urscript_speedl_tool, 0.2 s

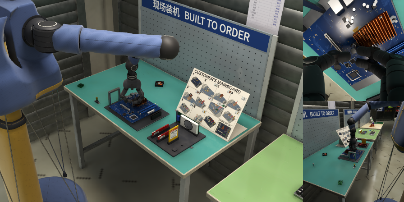R -115 1252 1922, -1 100 1, 100 1 5, 10, tips 0 -17 158, 15 16 160, -15 15 160. Base. Camera 1309, 0 54 84, 100 -1 0

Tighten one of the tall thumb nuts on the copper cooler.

speedl(in_tool([0.000, -0.001, 0.000, -0.01, 0.02, 0.04]), a=5)
rq_move(250)
set_thumb([0.000, 0.008, 0.000])
set_index([0.000, -0.009, 0.000])
set_middle([0.000, -0.013, 0.000])
set_base([0.000, 0.000, 0.00])
